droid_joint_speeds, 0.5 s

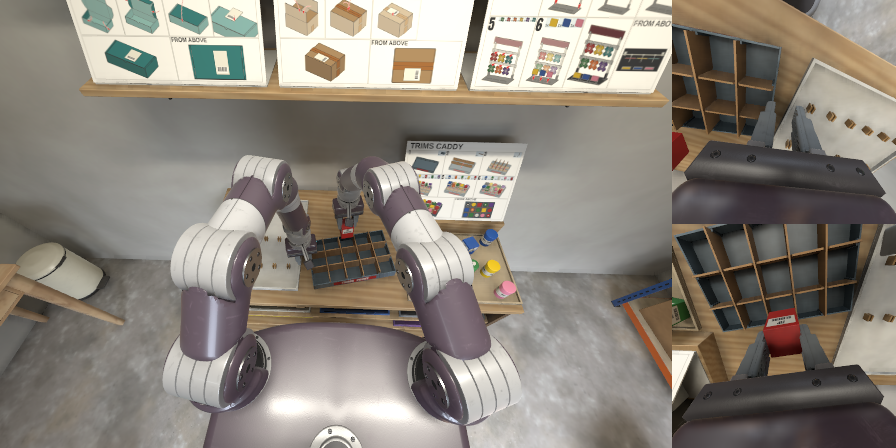R joints -20 65 10 63 0 42 6, 547 -14 985, 0 1 -100, -23 97 0, 43. L joints -9 45 38 85 -4 12 26, 428 131 932, 2 1 -100, -22 98 1, 26. Torso joints 890. Base. Camera 16 3 1755, 57 2 -82, 4 -100 0

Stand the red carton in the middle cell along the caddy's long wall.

[0.01, 0.06, 0.05, 0.00, -0.01, -0.14, 0.01, 0.66, 0.00, 0.00, 0.00, 0.00, 0.00, 0.00, 0.00, 0.73, 0.000, 0.000, 0.000, 0.000]
